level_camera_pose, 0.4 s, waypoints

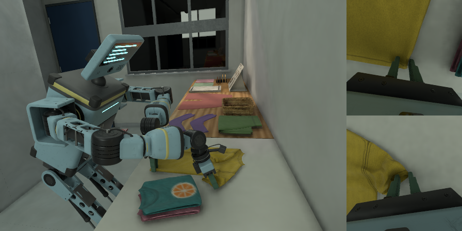R 124 538 732, 35 94 -3, 8 -6 -99, 23. L -126 541 882, -1 100 -4, -21 -4 -98, 25. Base. Camera 556, -2 31 95, 100 7 0
R531635433535594497508494401023 L468635470499600496479496402025 B500500500

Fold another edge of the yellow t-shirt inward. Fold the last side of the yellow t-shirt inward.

R531635433535594497508494401014 L469635471499600496479496402015
